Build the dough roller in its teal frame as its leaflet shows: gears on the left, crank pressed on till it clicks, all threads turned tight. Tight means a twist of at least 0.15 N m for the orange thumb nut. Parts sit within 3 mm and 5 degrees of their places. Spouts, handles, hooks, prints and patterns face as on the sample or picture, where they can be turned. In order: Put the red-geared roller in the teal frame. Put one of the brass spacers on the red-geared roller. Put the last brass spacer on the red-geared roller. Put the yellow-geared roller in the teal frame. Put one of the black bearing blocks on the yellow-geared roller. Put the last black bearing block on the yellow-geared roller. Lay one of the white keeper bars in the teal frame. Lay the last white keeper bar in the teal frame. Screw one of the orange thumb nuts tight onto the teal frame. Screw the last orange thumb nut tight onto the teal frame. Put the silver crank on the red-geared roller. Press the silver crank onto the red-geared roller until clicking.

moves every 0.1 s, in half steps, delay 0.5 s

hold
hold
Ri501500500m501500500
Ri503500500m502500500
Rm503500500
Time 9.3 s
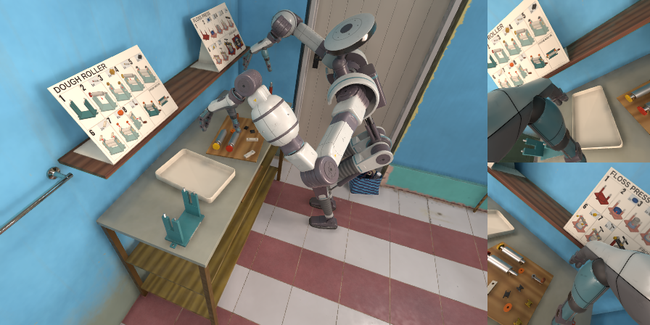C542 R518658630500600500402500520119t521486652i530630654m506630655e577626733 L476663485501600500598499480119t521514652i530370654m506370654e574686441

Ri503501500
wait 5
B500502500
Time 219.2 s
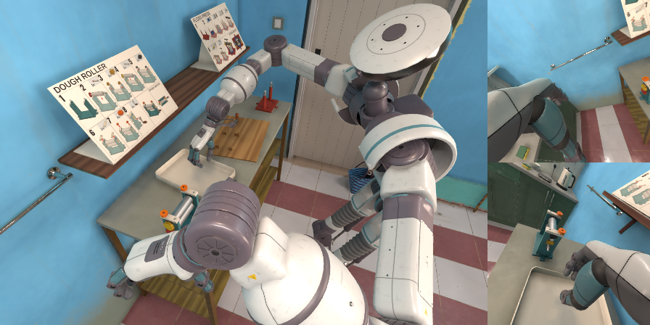C542 R454709485500600500426500433033t521531653i534584654m509585654e540620589 L464627304501600500600499499119t521514652i530370654m506370654e570648281

R515560554e526516515
R509564527e502522501
R502558512e490522494
R499548504e488514493
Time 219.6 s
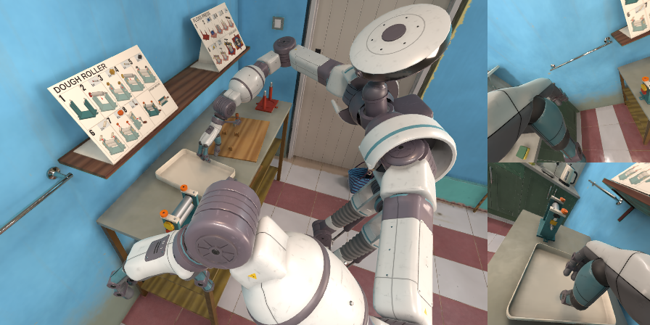C542 R460719506500600500428500431033t521531653i534584654m509585654e554625599 L464627304501600500600499499119t521514652i530370654m506370654e570648281

R502542501
R501526498
R500512500
hold
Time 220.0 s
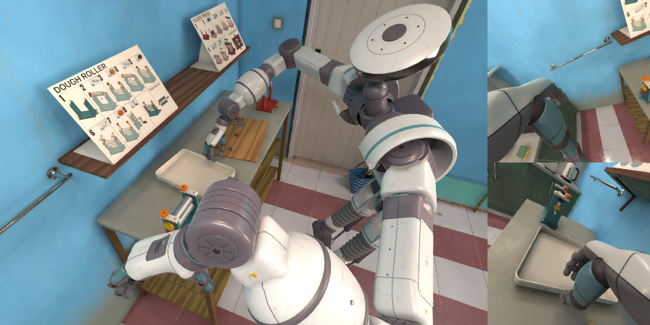C542 R464731518500600500428500430033t521531653i534584654m509585654e560629602 L465627304501600500600499499119t521514652i530370654m506370654e570649281

R500500500
hold
hold
hold
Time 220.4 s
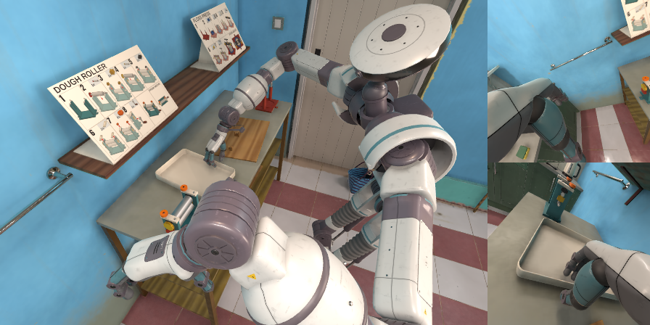C542 R464740518500600500428500430033t521531653i534584654m509585654e558632601 L464627304501600500600499499119t521514652i530370654m506370654e570648281

R502500505
R503500508
R505500509
R505500509
R505500509
R505500509
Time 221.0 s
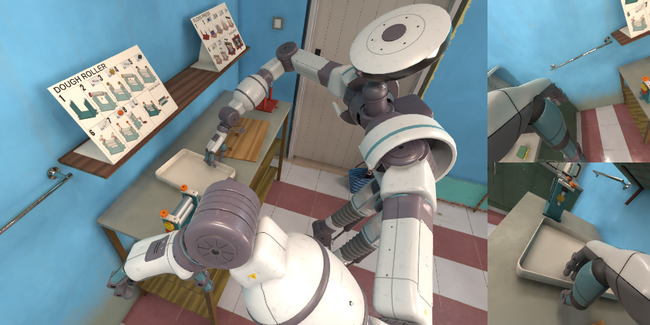C542 R464740518500600500428500430033t521531653i534584654m509585654e558632601 L464627304501600500600499499119t521514652i530370654m506370654e570648281

R505500509
R506500511
R506500511
R506500511
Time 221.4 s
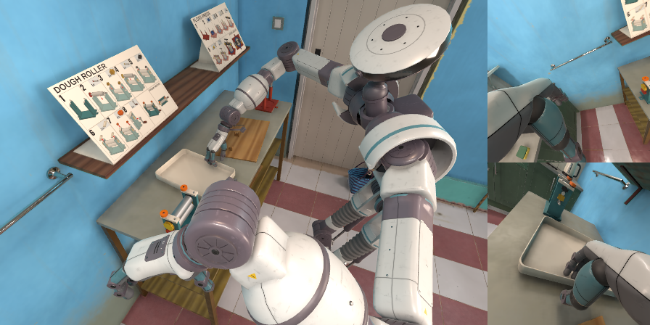C542 R465740520500600500428500430033t521531653i534584654m509585654e559632602 L464627304501600500600499499119t521514652i530370654m506370654e570648281

R504500510m499497500
R504500510
R505500509
R505500509m500497499
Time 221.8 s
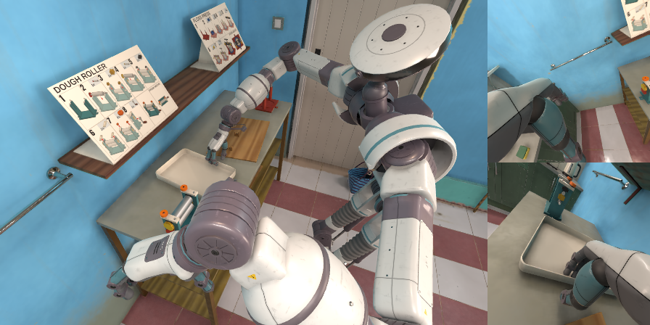C542 R466740522500600500428500430034t521531653i534584654m509586655e561632603 L464627304501600500600499499119t521514652i530370654m506370654e570648281

hold
Rm500497499
Rm500497499
hold
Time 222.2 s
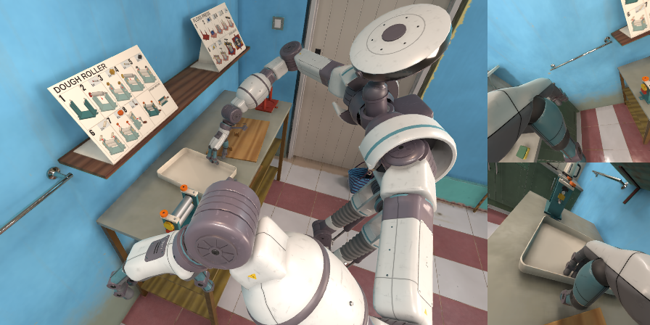C542 R467740524500600500428500430033t521531653i534584654m509586655e563632604 L464627304501600500600499499119t521514652i530370654m506370654e570648281

R500500500
hold
R500498500t500498500i500502500m500501499
R501482498t500497500i500503500m500504500
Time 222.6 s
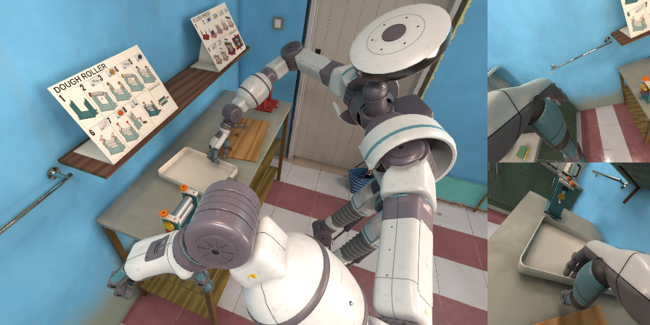C542 R467740525500600500428500430033t521531653i534584654m509584655e564632604 L464627304501600500600499499119t521514652i530370654m506370654e570648281

R499460497
R500446500m500504501e516476509
R501444507500504500500
R507458535504514501500
R514478566506524502500
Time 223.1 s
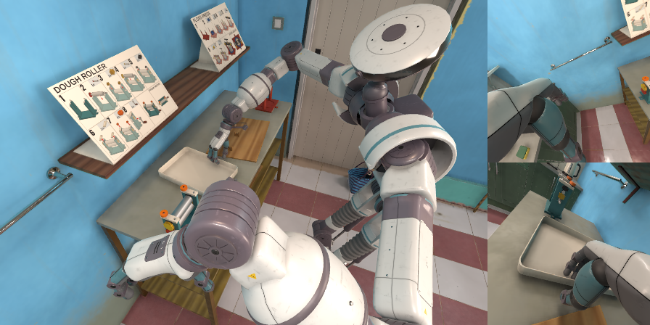C542 R467740525500600500428500430032t521531653i534584654m509583654e564632604 L464627304501600500600499499119t521514652i530370654m506370654e570648281

R521494593506532502500
R523498604507536503500
R523502608507538505500
R523504608509538506500
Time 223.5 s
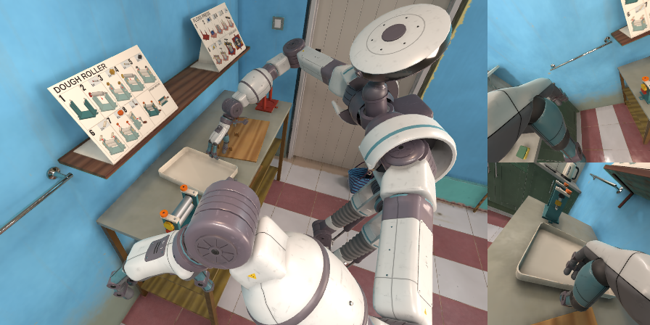C542 R467730525500600500427500431038t521529653i534587654m509587654e567628606 L464627304501600500600499499119t521514652i530370654m506370654e570648281

R524504607509538504500
R522502606510540502500
R521502608510540502500
R522502610510538502500
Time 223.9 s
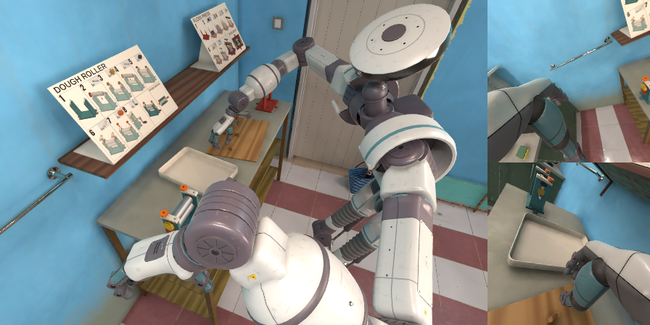C542 R471727543499600505414501448038t521529653i534587654m509588654e582629611 L464627304501600500600499499119t521514652i530370654m506370654e570649281

R522502610510538502500
R521502608509538499500
R521502608509538499500
R520504607511538500500
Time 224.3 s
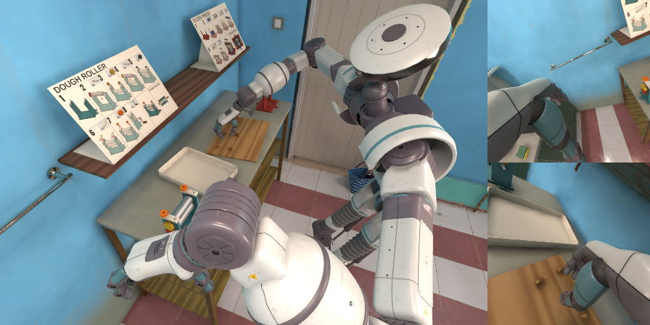C542 R476728566498599511403501475038t521529653i534587654m509588654e597630614 L464627304501600500600499499119t521514652i530370654m506370654e570649281

R519508598511536500500
R515512581509530499500
R510522551505518498500
R503530525503508499500
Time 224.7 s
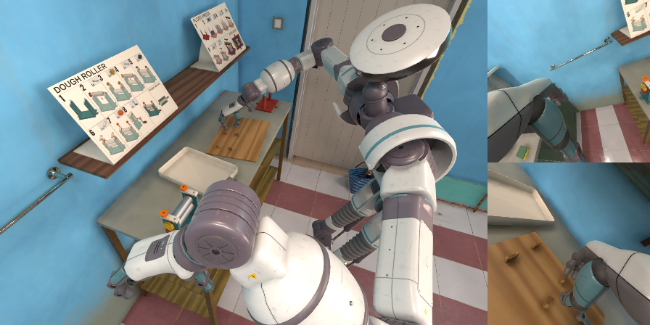C542 R481728589501599517400501503038t521529653i534587654m509588654e606630616 L464627304501600500600499499119t521514652i530370654m506370654e570649281

R501524507503504499500
hold
hold
hold
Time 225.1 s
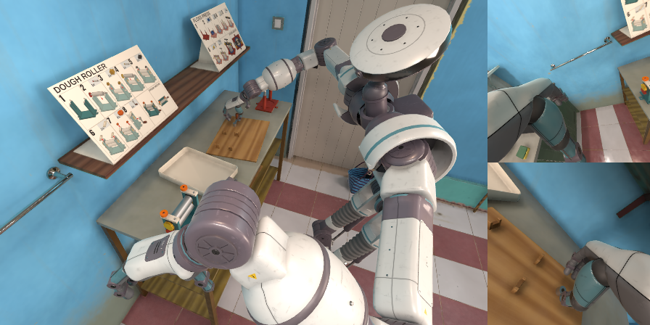C542 R485730610506597522404500528038t521529653i534587654m509588654e610630616 L464627304501600500600499499119t521514652i530370654m506370654e570649281

R500500500
hold
R498506499t500504500i500498500m500497500
R498516499t500505500i500496500m500495500
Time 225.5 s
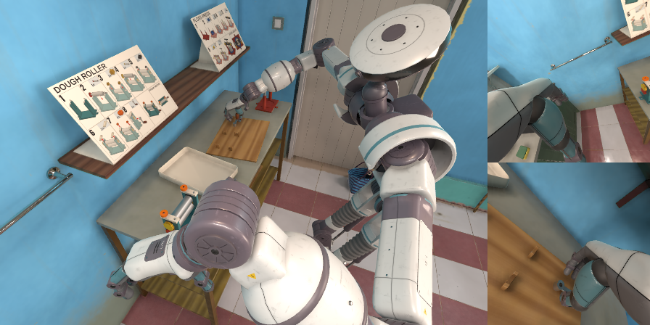C542 R486734613508597523405500532038t521529653i534587654m509588654e608631616 L464627304501600500600499499119t521514652i530370654m506370654e570648281

R498528499t500505500
R498532499t500504500i500496500m500495500
R500530500t500504500i500496500m500495500
R500520500m500495500
